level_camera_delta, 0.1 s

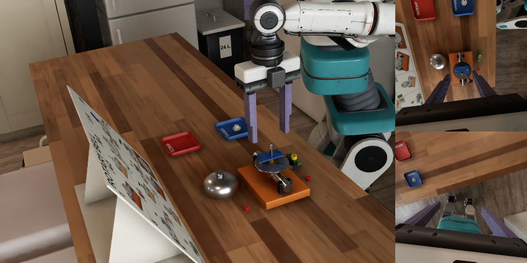R 112 450 1505, 0 100 0, 7 0 100, 128. L 104 558 944, 0 100 -1, 92 1 40, 68. Base. Camera 1616, -5 50 87, 100 9 0

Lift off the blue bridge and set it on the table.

R500500500 L502514503501504500500 B500500500
